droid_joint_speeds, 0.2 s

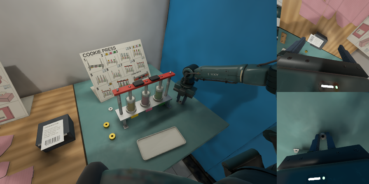R joints 89 62 -113 81 -87 67 -101, 480 -428 14, 0 0 -100, -87 -49 0, 22. L joints 119 63 -100 99 -74 104 -24, 431 340 295, 0 0 -100, 88 48 0, 110. Torso joints 376. Base. Head -19 41. Camera 109 -27 512, 71 -24 -66, -33 -95 0

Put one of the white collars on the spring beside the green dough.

[0.24, 0.12, 0.09, 0.17, -0.01, 0.30, 0.04, 0.86, 0.00, 0.01, 0.00, 0.01, 0.00, 0.00, 0.00, 0.00, 0.000, 0.000, 0.000, 0.00, 0.00, 0.00]
